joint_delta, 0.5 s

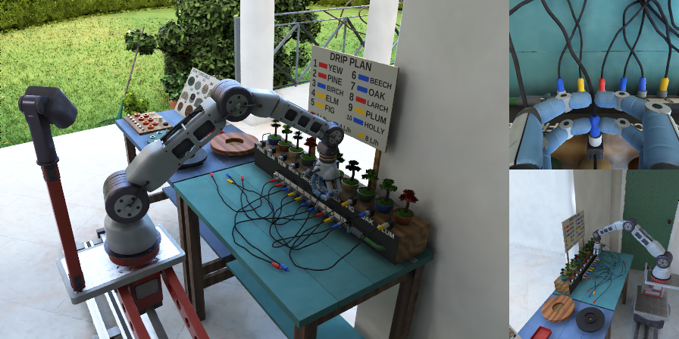R joints 103 47 73 0 59 -102, 124 -667 121, -1 -1 -100, 100 -3 -1, 3, tips 18 -10 129, 18 9 129, -18 12 129, -18 -12 129. Torso joints 408. Base. Camera -831 299 915, 73 -50 -46, -56 -83 0

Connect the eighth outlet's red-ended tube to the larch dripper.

R500498502500501499519t500491501i500510501m500507502r500493502 B500500500
